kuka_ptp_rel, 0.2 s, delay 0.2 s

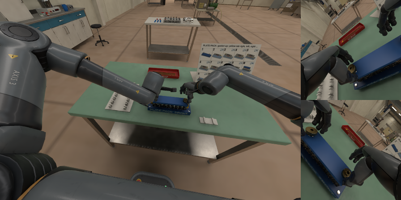R joints 53 70 -51 109 -119 59 -143, 564 -138 99, 3 1 -100, 96 29 3, 66, tips 16 5 124, 27 88 124, 6 88 125, -16 88 121. L joints 101 54 -109 124 49 -65 112, 548 39 99, 2 1 -100, -100 -9 -2, 43, tips 17 -17 123, 26 -76 125, 6 -76 124, -15 -76 121. Torso joints 640. Base. Camera 128 12 542, 65 9 -75, 14 -99 0

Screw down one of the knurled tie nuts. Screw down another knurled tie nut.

R: PTP_REL {A1 -1.65, A2 1.36, A3 0.32, A4 -0.83, A5 6.05, A6 -3.69, A7 -11.00}
R: GRIP(58.3)
R: SET_index({index_x -0.3, index_y -4.3, index_z 0.0})
R: SET_middle({middle_x 0.0, middle_y -4.9, middle_z 0.0})
R: SET_ring({ring_x 0.7, ring_y -4.3, ring_z 0.0})
L: PTP_REL {A1 -0.10, A2 -0.01, A3 -0.06, A4 -0.03, A5 -0.14, A6 0.05, A7 0.06}
SET_torso({t1 0.8})
